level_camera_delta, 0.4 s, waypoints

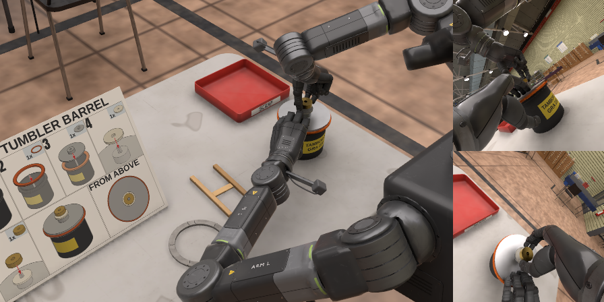R 200 918 1238, 0 100 0, 62 0 79, 31, tips 15 23 124, 24 69 125, 6 69 125, -10 42 57, -22 42 52. L 186 977 1169, 25 60 76, -21 80 -56, 61, tips 15 -9 125, 21 -84 125, 4 -85 125, -12 -85 122, -27 -87 109. Base. Camera 1062, 0 66 75, 100 -1 0

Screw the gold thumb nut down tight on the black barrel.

R500501500500392500505t500498500i500503500m500503500r501499502l500499501 L500521501493499501485t500500500i500511500m501527494r500500500l500500500 B500500500
